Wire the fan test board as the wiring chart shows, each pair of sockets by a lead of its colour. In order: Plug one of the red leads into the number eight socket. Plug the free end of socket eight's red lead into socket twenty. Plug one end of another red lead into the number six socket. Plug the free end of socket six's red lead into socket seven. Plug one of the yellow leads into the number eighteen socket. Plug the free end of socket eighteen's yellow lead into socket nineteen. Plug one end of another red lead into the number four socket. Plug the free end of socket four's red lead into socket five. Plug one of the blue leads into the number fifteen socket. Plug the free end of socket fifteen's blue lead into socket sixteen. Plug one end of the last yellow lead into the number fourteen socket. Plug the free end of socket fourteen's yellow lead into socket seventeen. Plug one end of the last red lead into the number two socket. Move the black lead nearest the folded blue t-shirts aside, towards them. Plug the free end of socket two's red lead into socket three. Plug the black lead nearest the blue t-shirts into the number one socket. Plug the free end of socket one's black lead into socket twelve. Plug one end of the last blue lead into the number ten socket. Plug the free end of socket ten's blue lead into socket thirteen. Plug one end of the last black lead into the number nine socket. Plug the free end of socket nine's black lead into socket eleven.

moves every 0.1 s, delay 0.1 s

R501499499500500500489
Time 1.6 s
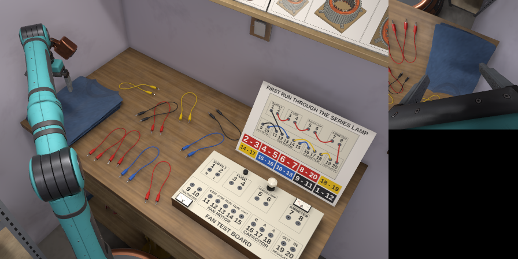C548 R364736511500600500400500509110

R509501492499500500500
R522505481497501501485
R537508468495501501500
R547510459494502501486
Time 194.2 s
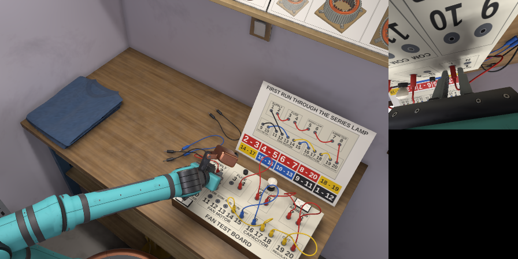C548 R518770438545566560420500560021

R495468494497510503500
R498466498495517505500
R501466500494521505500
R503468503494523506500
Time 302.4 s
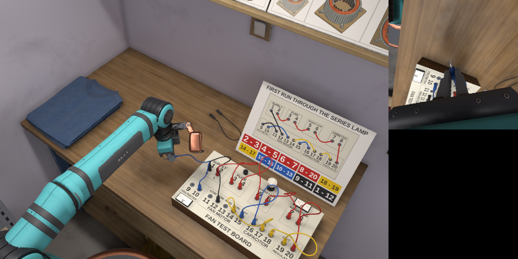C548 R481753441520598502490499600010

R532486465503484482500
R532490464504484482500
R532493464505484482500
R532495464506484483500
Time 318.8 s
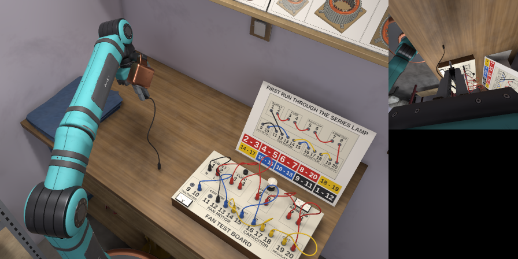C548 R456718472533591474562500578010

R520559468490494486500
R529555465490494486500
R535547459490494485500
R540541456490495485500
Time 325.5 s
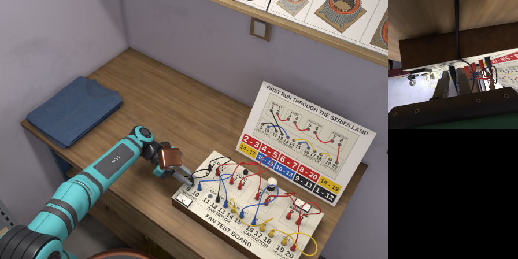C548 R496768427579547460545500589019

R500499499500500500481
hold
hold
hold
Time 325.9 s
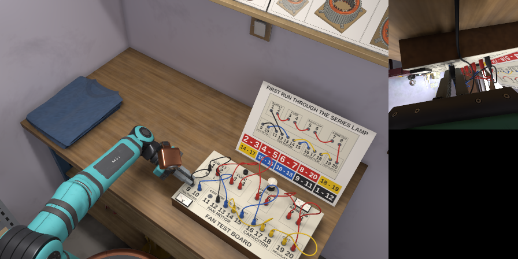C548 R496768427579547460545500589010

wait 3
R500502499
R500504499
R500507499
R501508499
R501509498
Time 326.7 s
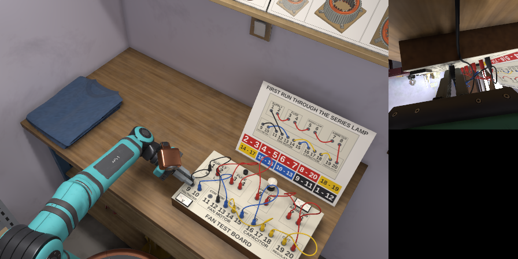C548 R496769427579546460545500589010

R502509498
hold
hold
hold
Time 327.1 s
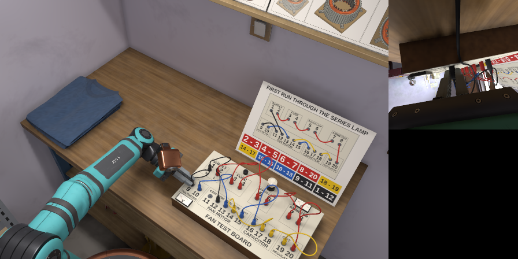C548 R496770427579546460545500589010

R500499499500500500500
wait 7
R500499499500500500510
hold
hold
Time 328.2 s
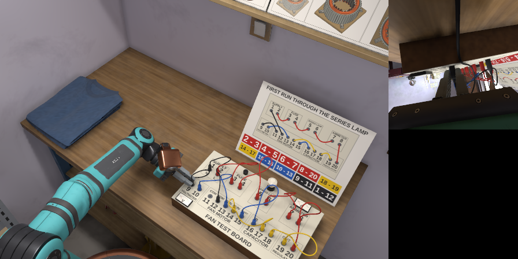C548 R496770427579547460545500589020

hold
R499498500
R494491502
R489481505501500501500
R486466506503500506500
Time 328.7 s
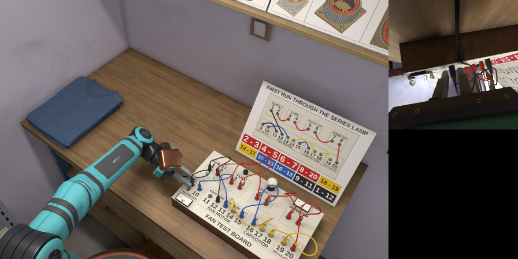C548 R495769428579547460545500589020

R486454506506501512503
R487444506509501517500
R486441506510501520500
R479442506511501521500
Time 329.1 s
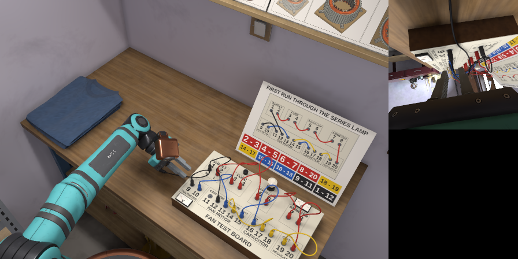C548 R491754430571560463546500589023

R469447506511501522500
R454461506511501522500
R443478508511501522503
R438497513511501522500
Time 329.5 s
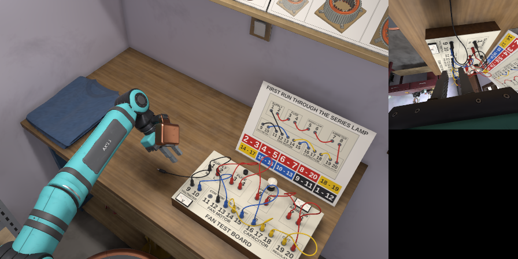C548 R480738433554579471547500588025

R442514519512501522500
R461533524511501522500
R481548527511501522500
R498559525511501522500
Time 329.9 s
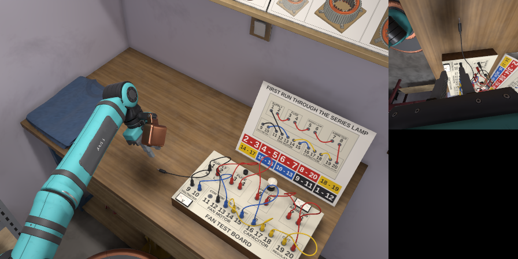C548 R463743440533593483548500588026

R506563521512502522500
R509562516512502521500
R510559514511502520500
R510551511509501515500
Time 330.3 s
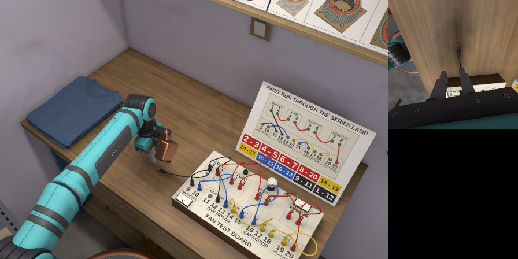C548 R465764447508600495549500587026

R508542508507501510500
R505526504
R503513501502500502500
hold
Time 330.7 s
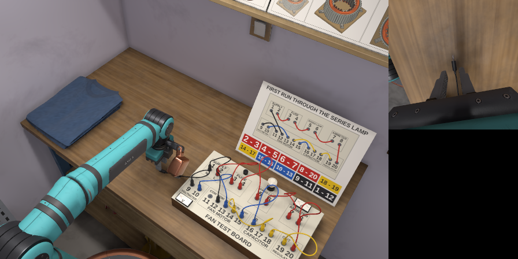C548 R467777450496600502550500587026

R500500499
hold
hold
R500508499500503501500
R501516499501505501500
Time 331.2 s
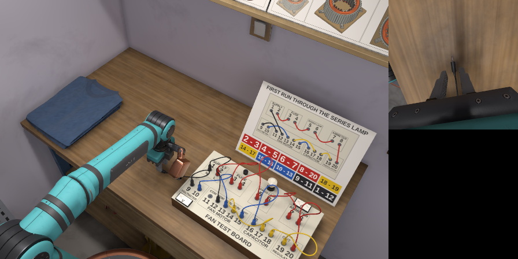C548 R467777450496600503550500587026

R501521499501506502500
R501520499501506501500
R500517499
R500514499
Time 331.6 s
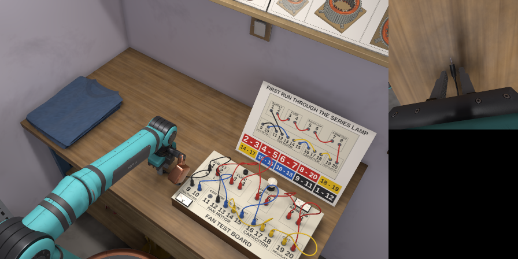C548 R468785450495600504556500583026

R500509499
hold
hold
hold
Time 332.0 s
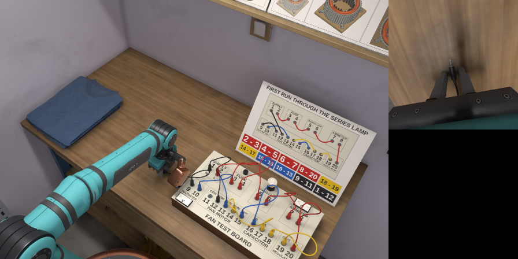C548 R468787450495600504556500583026

R500499499500500500474
hold
hold
hold
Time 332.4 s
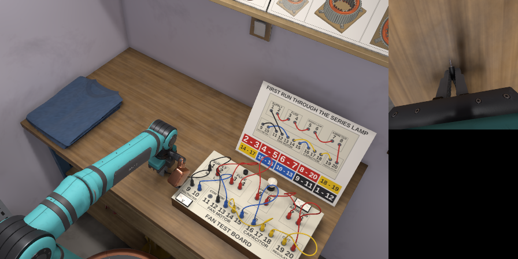C548 R468787450495600504556500583010

R499495500
R499487500
R499478499
R500472499
R500474499
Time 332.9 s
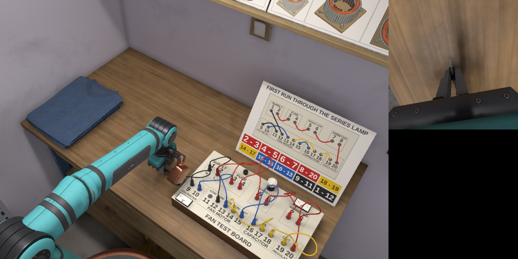C548 R468782450495600504556500583010

hold
hold
R500497499
hold
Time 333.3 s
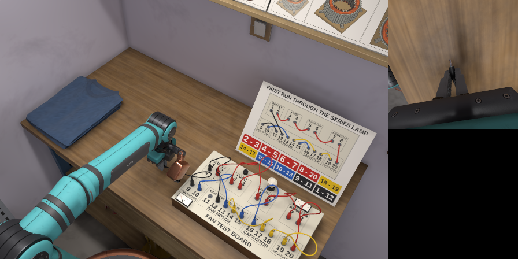C548 R468778450495600504556500583010

hold
R503486496498494496500
R507473492495487492500
R511462489494482488500
R512459487493481486500
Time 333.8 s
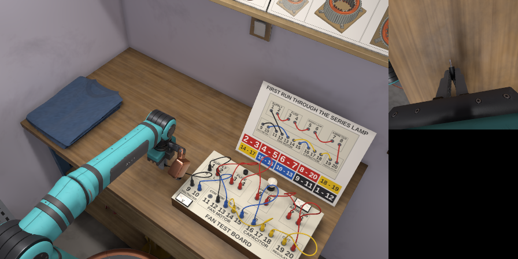C548 R469773449499600500549500587010

R514460486494480486500
R517462484495480485500
R520466480496480485500
R523470475497481485500
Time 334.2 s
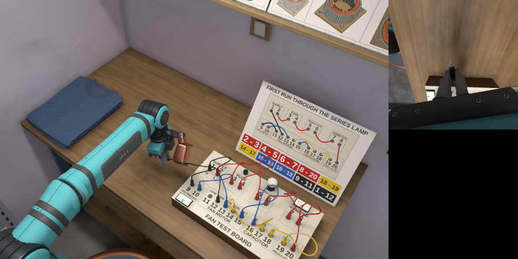C548 R473761445514599496531500595010

R526477472498481485500
R527483469499480484500
R528489468500480484500
R529493468500480484500
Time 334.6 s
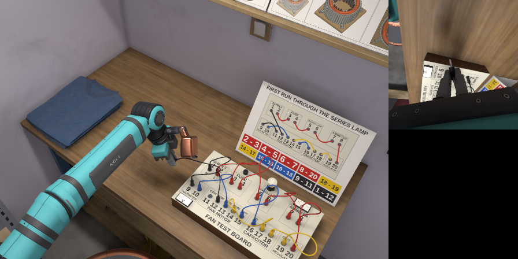C548 R483753435533594499505500600010

R529497468501481484500
R529499468502481484500
R529500469503480484500
R530502470504480484500
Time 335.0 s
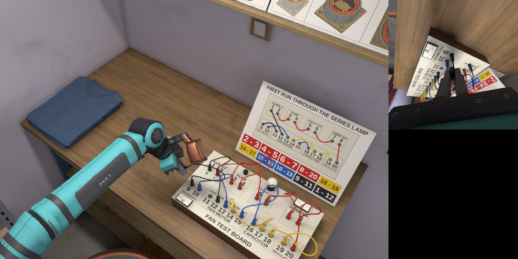C548 R491752426546588507485500599010

R531505473505480484500
R531508476506481485500
R531513483507481486500
R531518491508481486500
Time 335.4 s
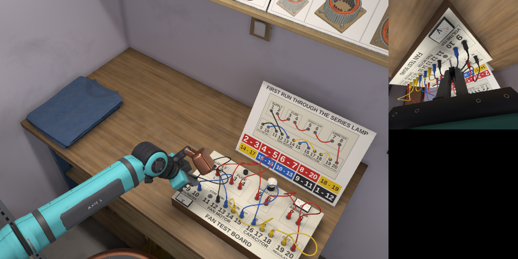C548 R502754416558578526460500591010

R530522501508482486500
R527525508508483487500
R523524510506488491500
R518521509504494495500
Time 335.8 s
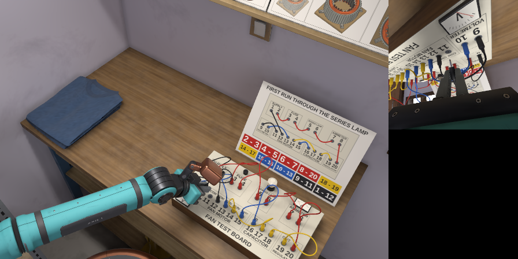C548 R511761417561566544441500581010

R512514506
hold
hold
hold
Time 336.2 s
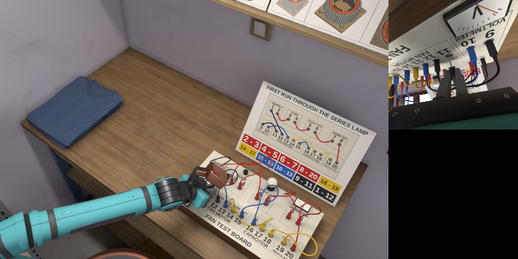C548 R515766419561563548438500579010

hold
hold
R501500500
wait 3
R501500499500500500505
R501501499
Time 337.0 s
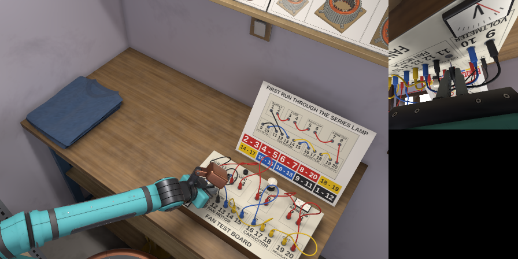C548 R515766419561563548439500579010

R502504500
R502506500
R501507500
R500505499
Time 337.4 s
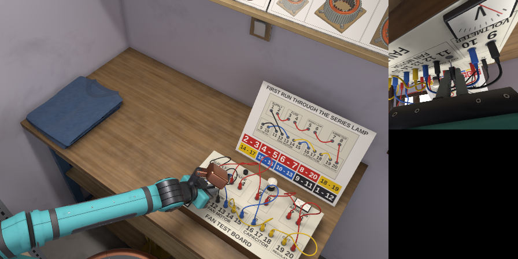C548 R515767419561563548438500579011

R498503497
R496501496
R496500495
R494500495
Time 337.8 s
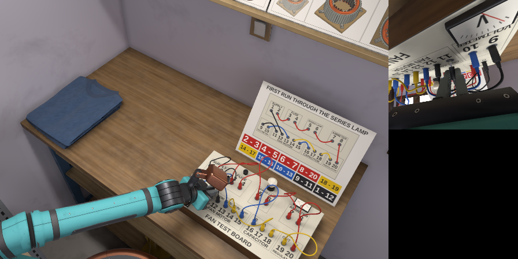C548 R515768418562562548439500579011

R493501494
R494502494
R496505496
R498508497
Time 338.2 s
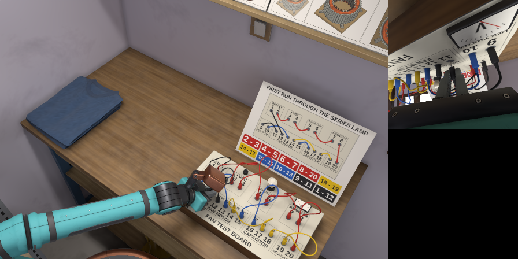C548 R513768417562562548439500579011

R499510498
R500510499
R500509500
R501511500
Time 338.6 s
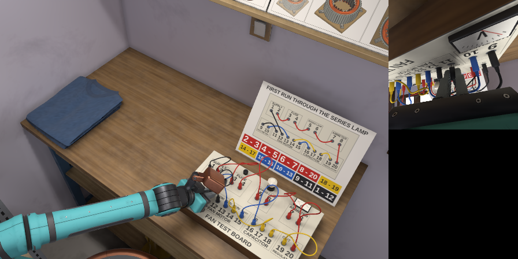C548 R513769417562561548439500579011

hold
R502510501
hold
hold
